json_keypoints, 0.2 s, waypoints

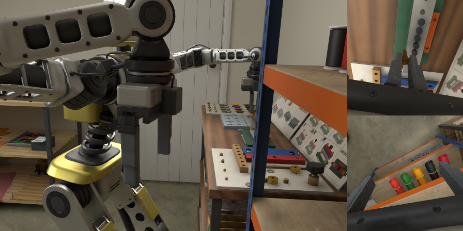R 291 -391 221, 0 0 -100, 0 100 0, 110. L 386 416 141, 0 -1 -100, 99 17 0, 11. Base. Camera 464 -788 399, -31 92 -24, 94 33 2
{"right": {"points": [291.2, -391.5, 340.6, 291.3, -456.4, 220.5, 291.3, -326.4, 220.6]}, "left": {"points": [386.1, 417.2, 261.3, 401.5, 418.7, 141.2, 370.5, 413.5, 141.3]}, "base": [0.0, 0.0, 0.000]}

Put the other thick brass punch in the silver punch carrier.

{"right": {"points": [291.6, -390.5, 340.9, 291.6, -455.5, 220.9, 291.6, -325.5, 221.0]}, "left": {"points": [389.1, 487.8, 258.6, 399.3, 490.6, 138.6, 379.6, 485.4, 138.5]}, "base": [0.2, 0.1, 0.001]}
